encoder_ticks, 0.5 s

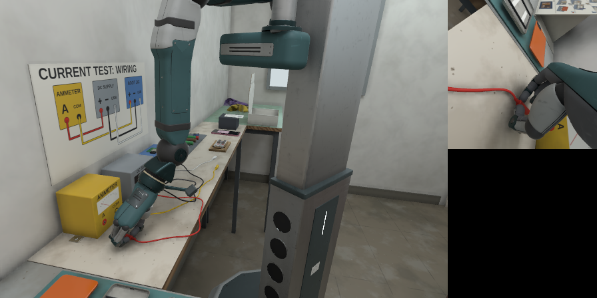R joints -90 88 90 -40 -30, 60 514 -2, 30 14 -94, -40 91 0, 3, tips 17 31 106, 19 53 107, 6 44 72. Torso joints 916. Base. Camera -465 681 412, 71 -62 -33, -65 -76 4
1019,3052,3074,1595,1708,3,17,31,106,19,53,107,6,44,72,916,0,0,2048

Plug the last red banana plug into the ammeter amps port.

1020,3054,3072,1597,1706,0,17,32,105,20,49,106,6,44,66,916,0,0,2048
